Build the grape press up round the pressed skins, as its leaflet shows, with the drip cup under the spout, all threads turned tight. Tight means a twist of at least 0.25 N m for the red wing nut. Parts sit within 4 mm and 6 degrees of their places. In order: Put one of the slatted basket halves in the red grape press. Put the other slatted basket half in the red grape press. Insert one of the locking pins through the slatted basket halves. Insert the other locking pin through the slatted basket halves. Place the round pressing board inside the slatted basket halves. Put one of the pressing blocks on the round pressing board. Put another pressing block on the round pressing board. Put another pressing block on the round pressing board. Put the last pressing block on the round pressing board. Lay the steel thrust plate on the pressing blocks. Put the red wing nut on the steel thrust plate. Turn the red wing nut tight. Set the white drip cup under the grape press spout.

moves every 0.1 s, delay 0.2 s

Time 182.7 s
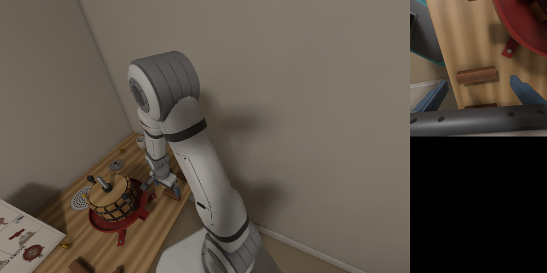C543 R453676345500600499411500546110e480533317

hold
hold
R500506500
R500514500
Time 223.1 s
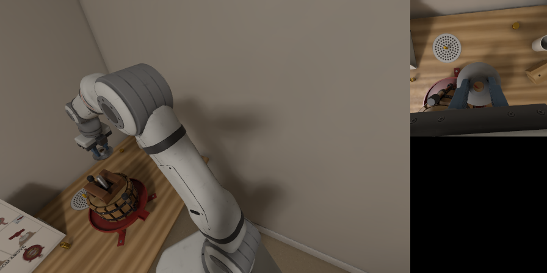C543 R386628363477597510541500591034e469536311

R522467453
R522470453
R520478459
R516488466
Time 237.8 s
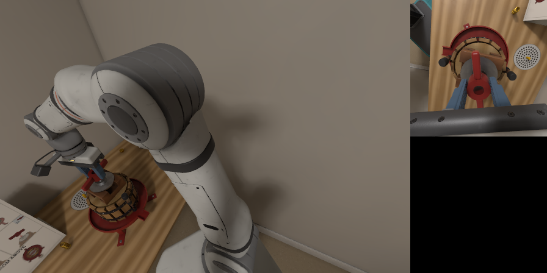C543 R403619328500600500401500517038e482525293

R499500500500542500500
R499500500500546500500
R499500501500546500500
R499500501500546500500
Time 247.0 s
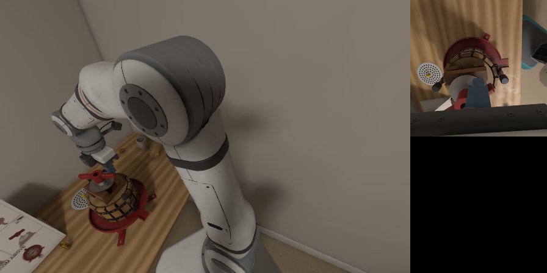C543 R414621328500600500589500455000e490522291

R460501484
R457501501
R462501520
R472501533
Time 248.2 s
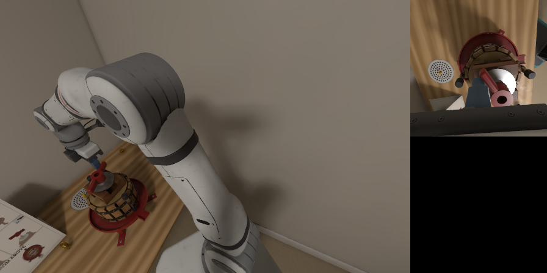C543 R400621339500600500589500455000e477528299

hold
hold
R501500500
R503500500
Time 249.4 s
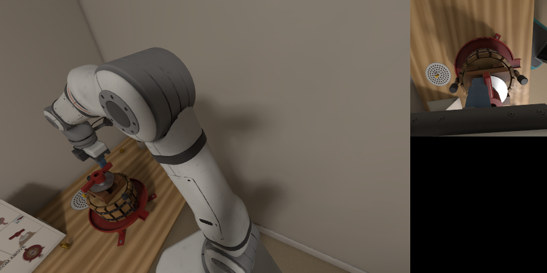C543 R404622339500600500589500455000e479527299

R500500500
hold
hold
hold
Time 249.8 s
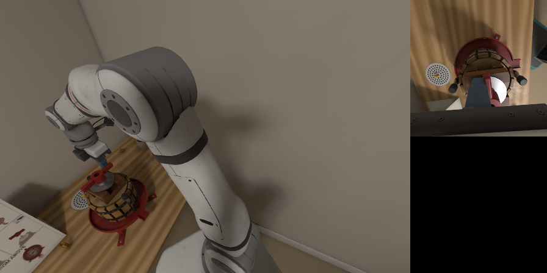C543 R404622339500600500589500455000e480527299

R500499500
hold
R501499500
R502500499
R504500499
hold
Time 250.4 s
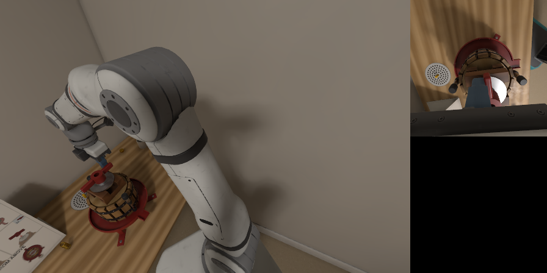C543 R404622339500600500589500455000e480527298

R505500498
hold
hold
R499499499
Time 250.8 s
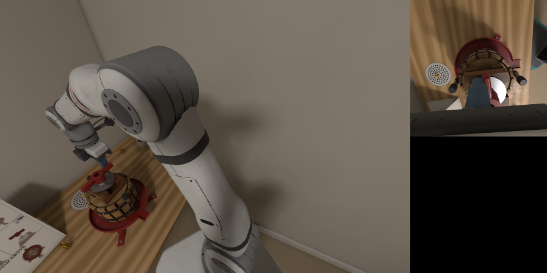C543 R405622339499600500590501455000e481527298

R495497500
R494491500
R496485500
R500480500
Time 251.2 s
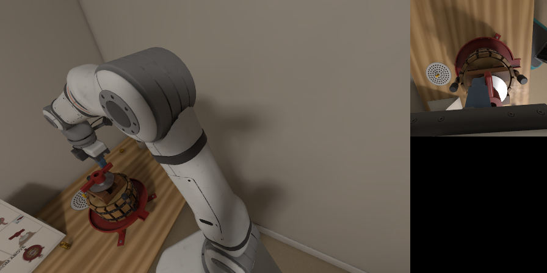C543 R403621339500600500590500455000e479527298

R500479501
R500487505500498500500
R499498511501496500510
R499509522502493499500
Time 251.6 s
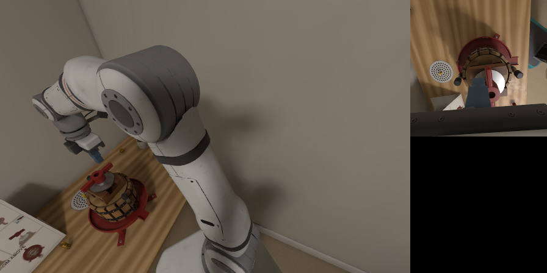C543 R403612340500600500590500457000e481527298

R498517533504490498519
R497526544505486498500
R496532550506484498513
R496534553506483499500
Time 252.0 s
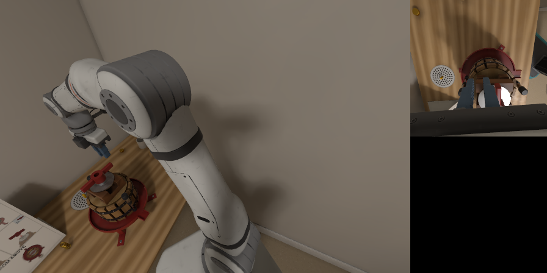C543 R402617351501600504594500467019e477529302

R496535553507482499511
R495536553507482499500
R495536553507483500512
R495536553507483501500
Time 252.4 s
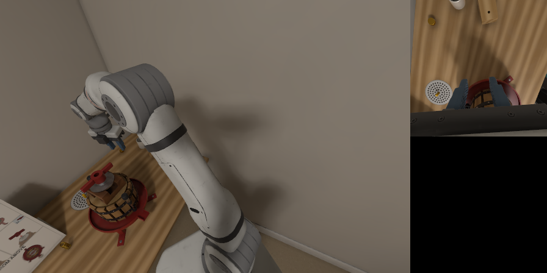C543 R400634377501599515600499496039e467539316

R495535553507483501511
R494535553507483501500
R494536553507483502511
R494536553507482502500
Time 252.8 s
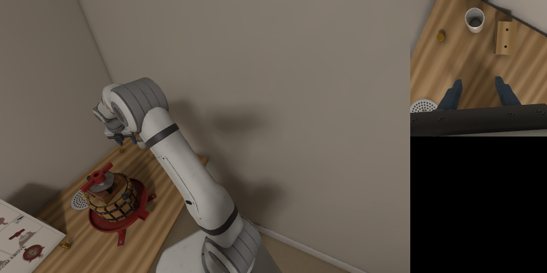C543 R398650400496597523598499521059e461551329

R494535552507483503509
R494532548506484503500
R495528542505486503504
R496520531504490502500
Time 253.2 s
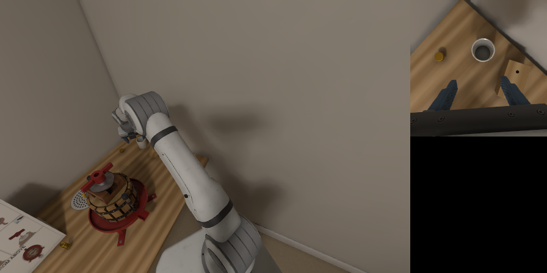C543 R395665422486595529589499545077e458566343

R497513520503493502500
R498506510
hold
hold
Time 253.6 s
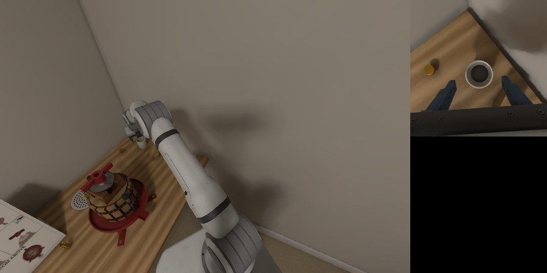C543 R394672432480593531584499555081e458575349

hold
hold
R499507502500500500497
R497514505500500500495
R496521507500500500497
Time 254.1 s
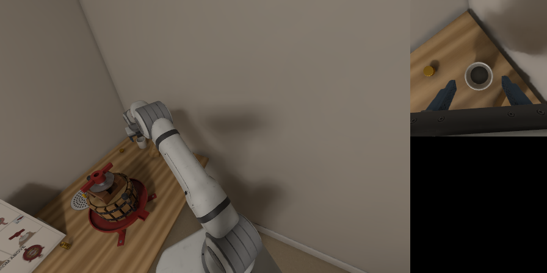C543 R394673432480593531584499555078e457576349

R496523508500500500497
R496521507
R496516506
R498509503
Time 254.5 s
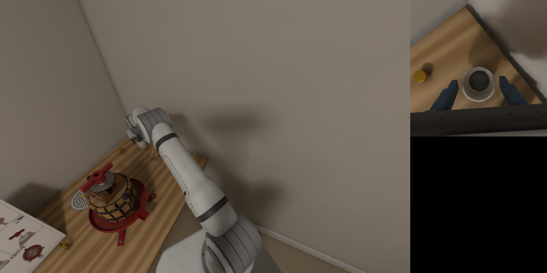C543 R392682435480593531584499555073e455585352

hold
hold
hold
R500499500500500500495
hold
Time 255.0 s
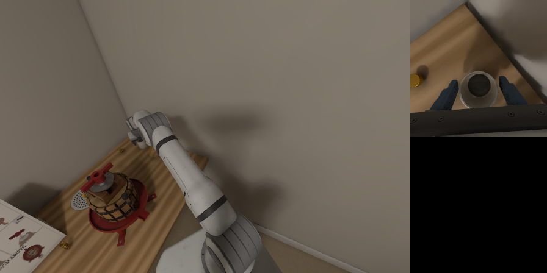C543 R391685436480593531584499555073e455588353

hold
R500500500500500500495
hold
R500500500500500500495
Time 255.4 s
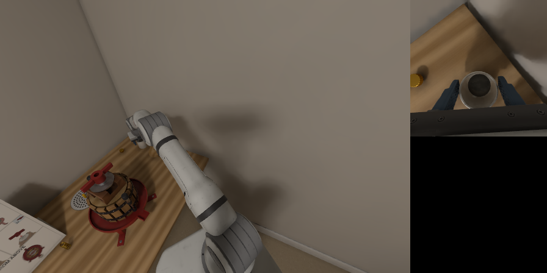C543 R391685436480593531584499555063e455588353

hold
R500499500500500500495
hold
R500499500501500500495
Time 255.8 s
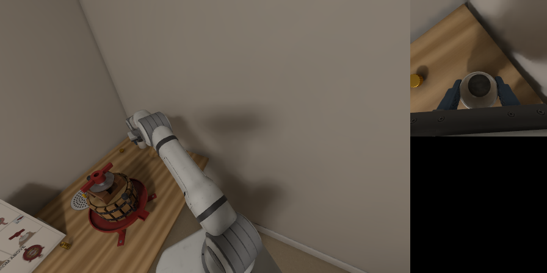C543 R391685436480593531584499555057e455588353

hold
hold
R502491498
R503483495
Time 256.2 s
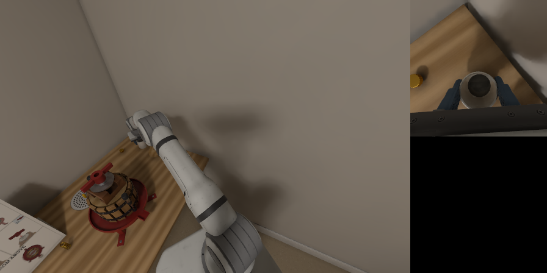C543 R391685436480593532584499555057e455588353

R505479493
R506479491
R511474486
R516468479
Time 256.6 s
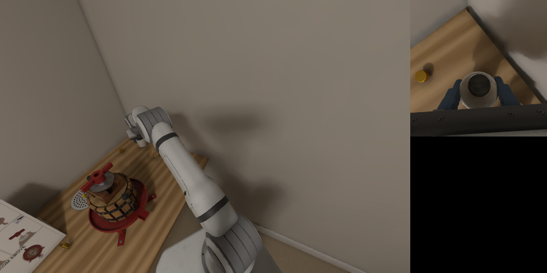C543 R393677433480593532584499555057e457579350

R521460473499500500500
R525456469
R527454466
R528454465
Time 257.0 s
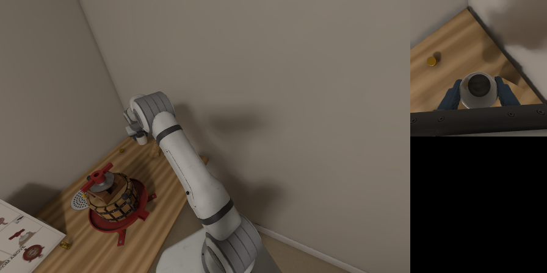C543 R402661423480593532584499555057e464559342

R527454465
R527454466
R528453466
R528453466
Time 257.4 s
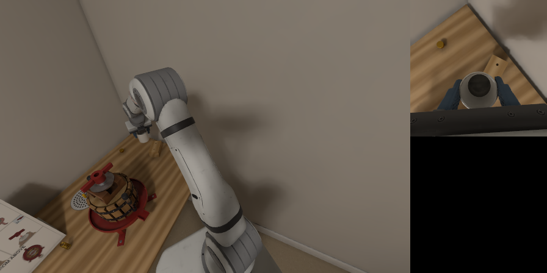C543 R413641408480593532584499555057e476540327

R527454466
R527454466
R527454466
R527454466
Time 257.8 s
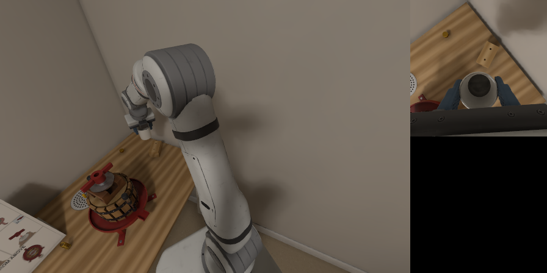C543 R425621393480593532584500555057e491526309

R525458469
R522463473
R516472480
R510481487
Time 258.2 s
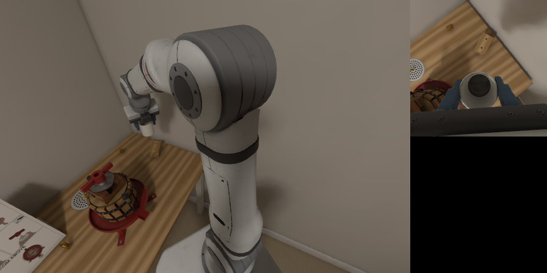C543 R436603380480593532584499555057e504520293

R504491494
R501497498
hold
hold
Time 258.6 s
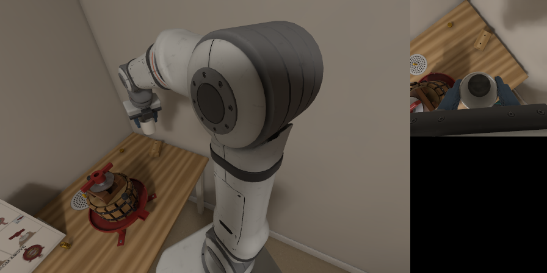C543 R439598376480593531584499555057e508519288

B498500496
B492500486
B483500469
R502499499 B475501451
B468501434
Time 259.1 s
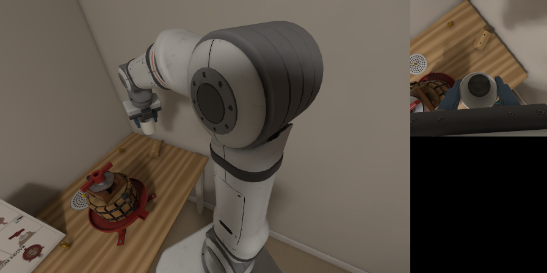C543 R439599376480593531584499555057e509519287

R501500501 B462501418
R501499500 B458502406
B458501399
B459502394
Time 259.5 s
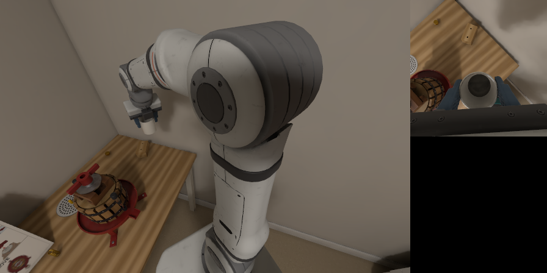C543 R439598376480593531584500555057e509519286

R501501501 B462503394
B468503403
B476502416
B482504435
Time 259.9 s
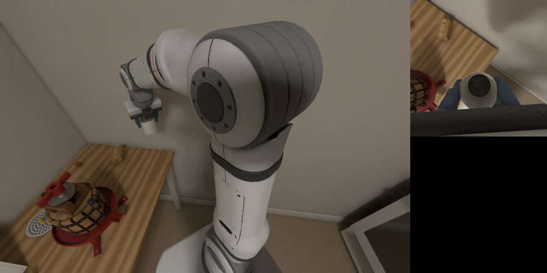C543 R440598376480593531584500555057e508519288

R497499498 B490505459
R497499497
R499502504
R498500499
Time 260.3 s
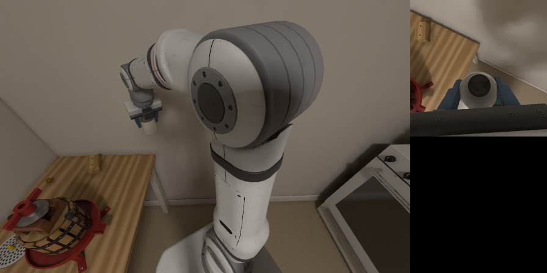C542 R439598376480593532584499555057e508519290

hold
hold
hold
hold
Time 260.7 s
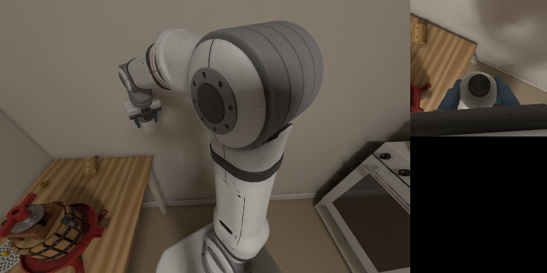C543 R439598376480593531584499555057e508519288

hold
R499504494500497500500 B500500500
R495510487500493500500
R491518476500487500500
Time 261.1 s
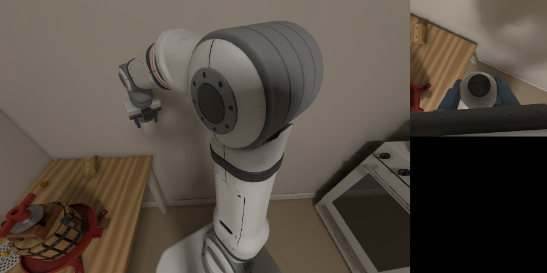C543 R439598376480593531584499555057e508519288

R488526467500482500500
R485533459500478500500
R483537454500476500500
R482538452500475500500
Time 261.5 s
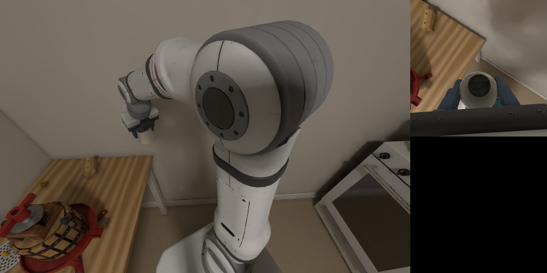C543 R435608364474593526569499572057e509519286

R483539451499474500500
R483539451499474500500
R483539452499474501500
R483539451500474501500
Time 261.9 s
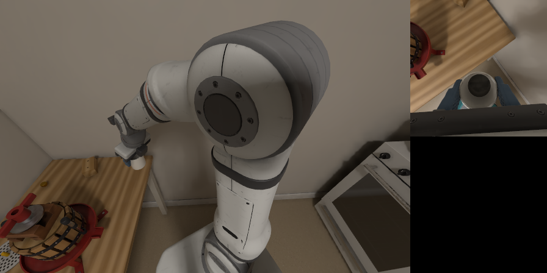C543 R427625343466593515538499593057e507519286

R484539451500474500500
R484539451499474500500
R484539452499474500500
R485536456500476500500
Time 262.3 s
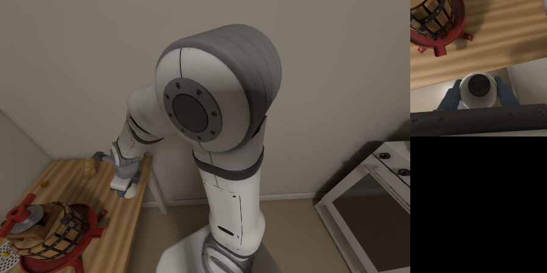C543 R420642322463593501500498600057e496521290

R487531461500479500500
R491523470499484500500
R494515481499489501500
R497506491
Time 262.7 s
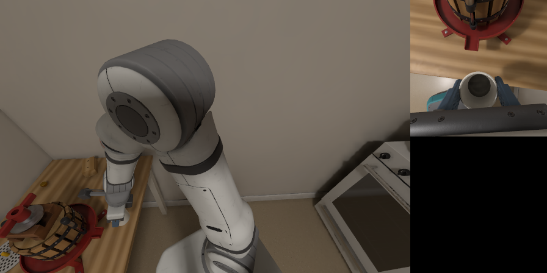C543 R414656306464593490470498595057e484524292

R499501497
hold
hold
R498509500500500499500
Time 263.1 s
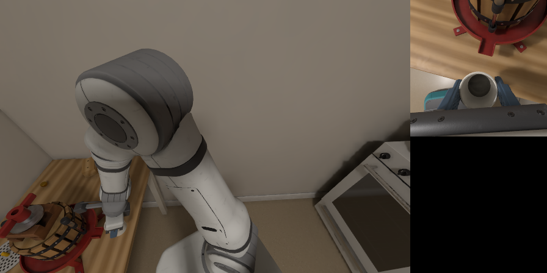C543 R413660300465593486461499592057e479526292

R497519499
R494533497
R493541497
R492540498500500499500
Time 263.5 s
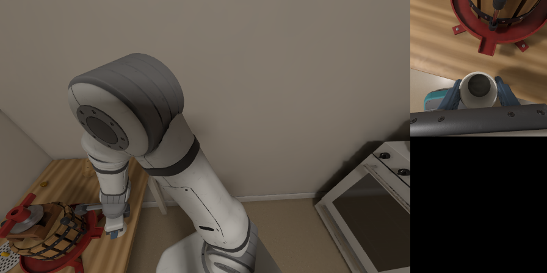C543 R412666300465593486460499592057e471530294

R491532498
R486521497
R480512497
R476505499
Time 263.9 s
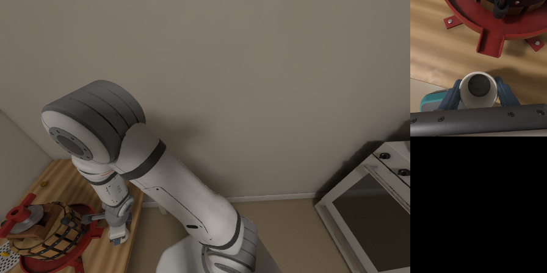C543 R408682299466593486461500592057e456540297

R477501500
R483501499
R490503499
R496502500
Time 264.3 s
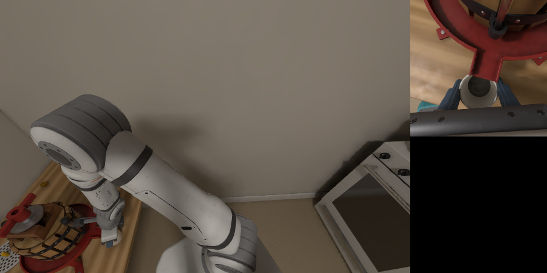C543 R398684298466593486460500592057e451544297

hold
R500500500
hold
R500500500500500500514
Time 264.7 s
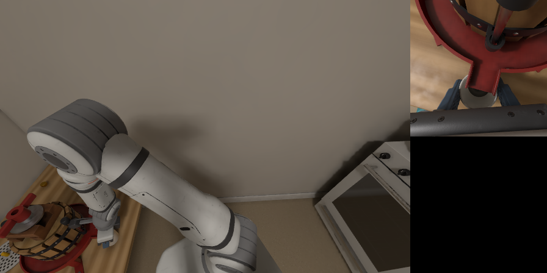C543 R396685298466593486461500592057e450544297

hold
hold
hold
hold
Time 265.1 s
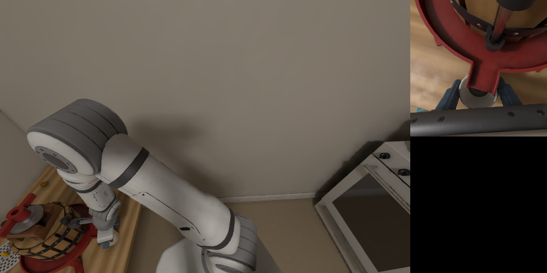C543 R396685298466593486461500592065e450544297

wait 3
R503493501
R506484502
R510473504
R514465505500500500504
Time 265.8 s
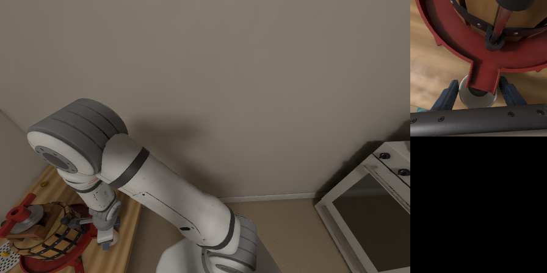C543 R397683298466593486460500592071e453542296

R519460506
R525459507500500500511
R528460507
R530462506500500500506
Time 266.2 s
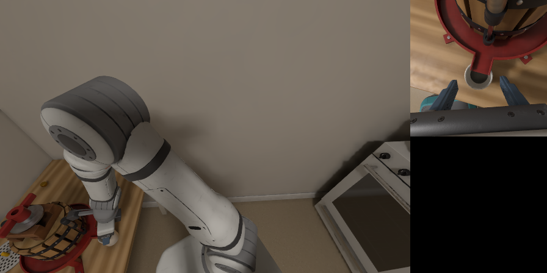C543 R403670300466593486460499592075e465534295

R530465506
R527469505
R520477504
R513484503
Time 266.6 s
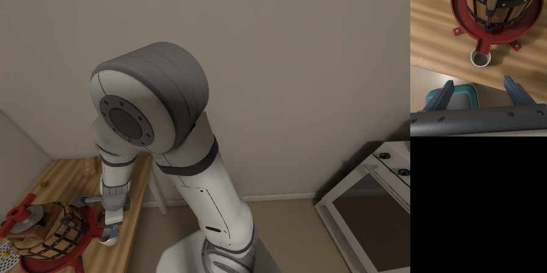C543 R417651304466593486461499592088e491522289

R506492501500500499500
R502498500500500499503
hold
hold
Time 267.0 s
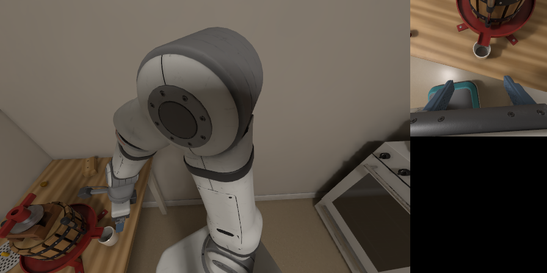C543 R422645305466593486461499592088e497521287

hold
hold
hold
hold
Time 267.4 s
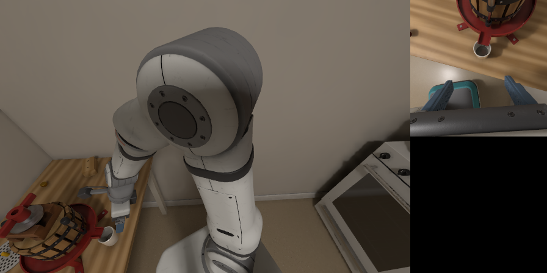C543 R422646304467593486461500592091e497521288

hold
hold
hold
hold
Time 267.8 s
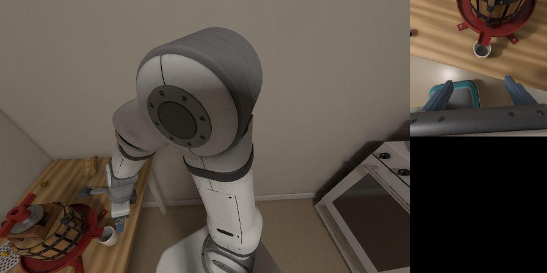C543 R422646304467593486461500592091e497521288

hold
hold
hold
hold
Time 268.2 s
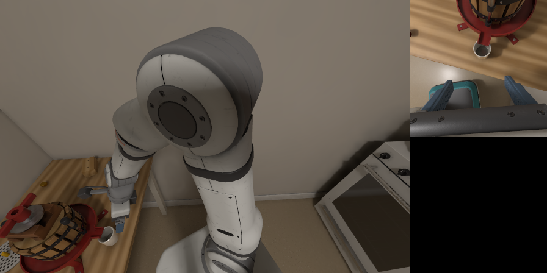C543 R422646304467593486461500592091e497521288

done
